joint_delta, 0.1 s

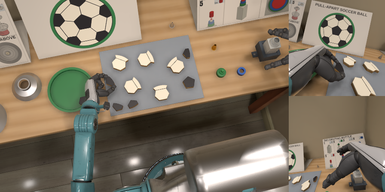R joints -3 41 29 137 65 -64 55, 437 -297 271, 36 72 -59, 92 -36 13, 96, tips 15 -12 123, 21 106 124, 4 106 125. L joints 3 32 -8 105 41 -35 54, 513 241 46, 34 -71 -62, -90 -43 0, 21, tips 15 -21 124, 16 -71 125, 6 -43 69. Torso joints 312. Base. Camera 106 194 1352, 24 -5 -97, -22 -98 0

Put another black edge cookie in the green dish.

L533581481462634524440485t500495499i500504499m500500498 B500500500
